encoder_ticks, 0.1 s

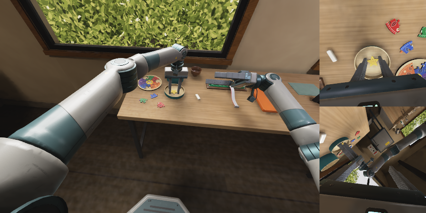R joints 48 40 -36 73 141 -76 -31, 677 -187 200, 0 100 1, -67 0 74, 128. L joints 83 -3 -91 37 -94 84 -134, 773 -13 16, 0 0 -100, -10 99 0, 43. Torso joints 628. Camera 135 7 572, 67 8 -74, 11 -99 0
2599,2505,1638,2881,3648,1187,1697,128,2997,2010,1013,2469,983,3006,527,43,628

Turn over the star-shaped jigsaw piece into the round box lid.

2599,2505,1638,2882,3648,1187,1697,128,2997,2010,1013,2469,983,3007,527,57,628
